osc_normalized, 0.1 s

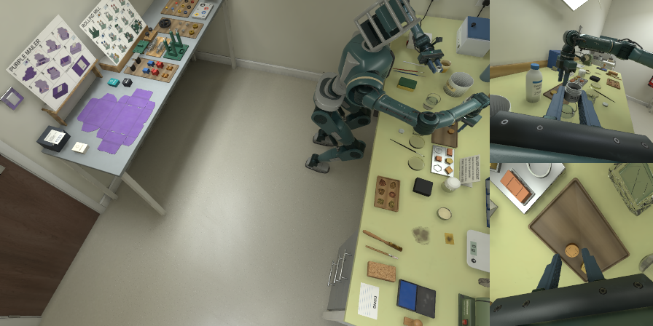R 551 -170 856, 0 0 -100, -88 47 0, 37. L 401 86 975, 43 -90 -6, -90 -43 0, 24. Base. Camera -112 -1313 2184, -22 42 -88, 94 32 -8

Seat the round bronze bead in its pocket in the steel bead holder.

[0.000, 0.004, 0.001, 0.000, 0.000, 0.000, 0.33, 0.000, 0.000, 0.000, 0.000, 0.000, 0.000, 1.00, 0.000, 0.000, 0.000]
